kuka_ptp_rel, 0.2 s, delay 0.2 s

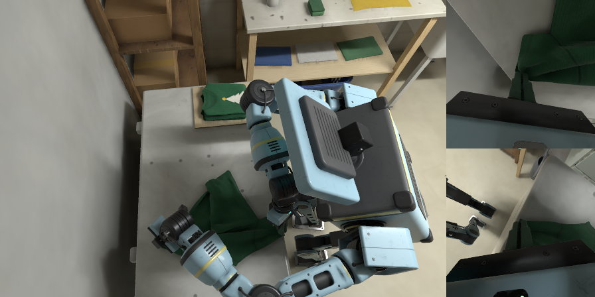R joints 142 0 -94 112 -79 55 -28, 302 159 885, -10 40 -91, 66 71 25, 4. L joints 127 30 -85 74 68 -79 97, 724 212 890, 47 6 -88, -71 62 -33, 2. Torso joints 286. Base. Camera 467 416 1940, 4 -47 -88, -100 -4 -3

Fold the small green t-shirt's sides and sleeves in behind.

R: PTP_REL {A1 -0.12, A2 -0.06, A3 -0.08, A4 -0.19, A5 0.01, A6 0.05, A7 -0.22}
R: GRIP(25.2)
L: GRIP(1.9)
